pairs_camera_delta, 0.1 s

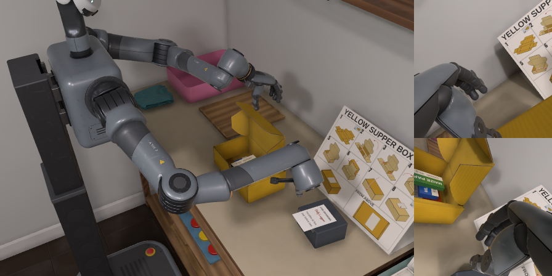R 294 156 1364, 10 68 73, 22 -73 65, 25, tips 17 26 124, 25 68 125, 6 68 125, -14 68 121. L 206 -123 1486, 14 76 64, -87 40 -28, 64, tips 17 -6 124, 27 -87 125, 6 -87 125, -16 -87 121. Base. Camera 1123, -6 -79 -61

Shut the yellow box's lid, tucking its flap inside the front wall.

R: position x=+0 y=+0 z=+0 grip=+1 thumb thumb_x=+0 thumb_y=+0 thumb_z=+0 index index_x=+0 index_y=+0 index_z=+0 middle middle_x=+0 middle_y=+0 middle_z=+0 ring ring_x=+0 ring_y=+0 ring_z=+0 | L: position x=-2 y=+18 z=+10 rotation rx=-0.5 ry=-0.4 rz=+0.7 grip=+1 thumb thumb_x=+0 thumb_y=+0 thumb_z=+0 index index_x=+0 index_y=+1 index_z=+0 middle middle_x=+0 middle_y=+0 middle_z=+0 ring ring_x=+0 ring_y=+1 ring_z=+0 | base forward=+0 left=+0 turn_left=+0.0
